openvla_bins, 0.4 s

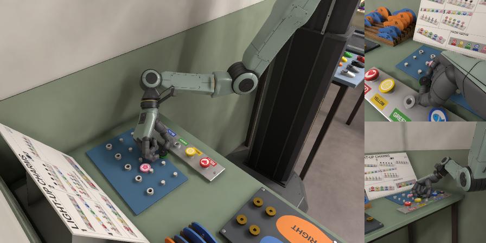R -69 114 948, 44 83 34, -56 55 -62, 21, tips 22 29 129, 23 84 130, 8 53 89, -13 48 80. Camera 1535, 1 -76 -65

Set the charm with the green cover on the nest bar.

128 130 130 128 128 128 45 128 129 128 128 128 128 128 128 128 128 128 128
